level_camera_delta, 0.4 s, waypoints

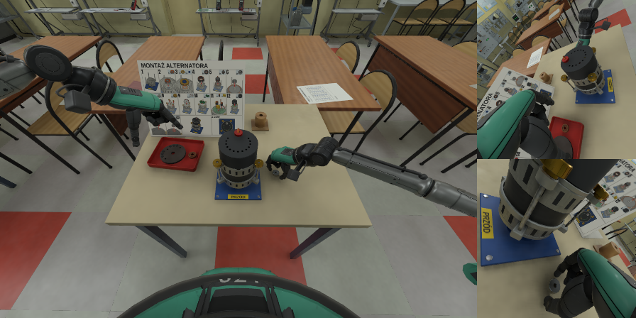R 140 530 362, 0 100 1, -70 -1 72, 23, tips 15 21 124, 15 73 126, 6 44 74, -10 40 66, -22 39 60. L -211 314 338, 0 100 -1, -83 0 -56, 72, tips 15 12 123, 15 -105 124, 6 -43 74, -10 -40 66, -22 -39 59. Base. Head 0 48. Camera 1366, 0 78 63, 100 0 0

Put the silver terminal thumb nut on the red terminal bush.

R500500500500500500490t500507500i500491500m500500500r500500500l500500499 L500500500500500500499t500500500i500500500m500500499r500500500l500500499 B500500500
